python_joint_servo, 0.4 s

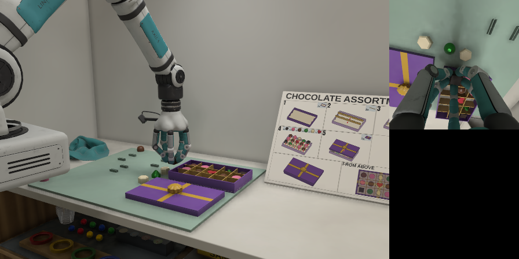R joints -5 39 101 1 40 37, 600 53 73, 0 1 -100, 85 -53 0, 25, tips 0 -19 146, 18 -6 147, 13 18 146, -12 16 146, -16 -6 146. Torso joints 734. Base. Camera -185 -714 401, 74 64 -21, 65 -76 -1
arm.servo_j([-0.095, 0.677, 1.770, 0.009, 0.690, 0.644])
arm.gripper.move(0.025)
arm.move_thumb(0.000, -0.019, 0.146)
arm.move_index(0.018, -0.006, 0.147)
arm.move_middle(0.013, 0.018, 0.146)
arm.move_ring(-0.012, 0.016, 0.146)
arm.move_little(-0.016, -0.006, 0.146)
torso.move(0.734)
base.move(0.000, 0.000, 0.000)

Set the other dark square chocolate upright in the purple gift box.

arm.servo_j([-0.051, 0.684, 1.789, -0.002, 0.663, 0.663])
arm.gripper.move(0.010)
arm.move_thumb(0.000, -0.013, 0.143)
arm.move_index(0.005, -0.001, 0.140)
arm.move_middle(0.007, 0.009, 0.141)
arm.move_ring(-0.005, 0.007, 0.141)
arm.move_little(-0.008, -0.001, 0.142)
